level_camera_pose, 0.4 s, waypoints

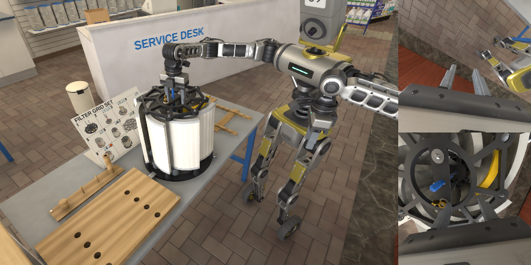R -103 517 859, 0 100 0, 93 0 -37, 60. L 359 495 560, 0 100 0, 29 0 96, 39. Base. Camera 887, 0 63 77, 100 0 0
R474629465500600500593500463060 L590624390500600500529500596039 B500500500

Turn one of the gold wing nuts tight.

R466629465500600499593500464060
